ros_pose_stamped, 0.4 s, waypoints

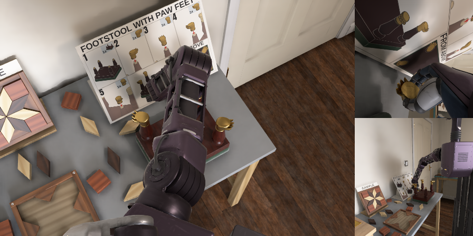R 184 -609 56, -60 -14 -79, 24 -97 -1, 26, tips 13 19 104, 20 58 105, 5 58 105, -8 33 50, -18 33 45. Base. Camera -27 47 1314, 16 -39 -91, -93 -37 -1
pose: {position: {x: 0.1840, y: -0.6090, z: 0.0561}, orientation: {x: 0.939, y: 0.118, z: -0.322, w: 0.035}}
gripper: {position: 0.0262}
thumb: {thumb_x: 0.0125, thumb_y: 0.0191, thumb_z: 0.1044}
index: {index_x: 0.0201, index_y: 0.0581, index_z: 0.1053}
middle: {middle_x: 0.0054, middle_y: 0.0577, middle_z: 0.1049}
ring: {ring_x: -0.0083, ring_y: 0.0334, ring_z: 0.0502}
little: {little_x: -0.0180, little_y: 0.0334, little_z: 0.0448}
base: {forward: 0.0000, left: 0.0000, turn_left: 0.000}

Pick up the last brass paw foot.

pose: {position: {x: 0.2135, y: -0.5959, z: 0.1515}, orientation: {x: 0.930, y: 0.314, z: -0.188, w: 0.028}}
gripper: {position: 0.0116}
thumb: {thumb_x: 0.0137, thumb_y: 0.0375, thumb_z: 0.0996}
index: {index_x: 0.0188, index_y: 0.0477, index_z: 0.1024}
middle: {middle_x: 0.0047, middle_y: 0.0493, middle_z: 0.1020}
ring: {ring_x: -0.0083, ring_y: 0.0339, ring_z: 0.0487}
little: {little_x: -0.0180, little_y: 0.0344, little_z: 0.0436}
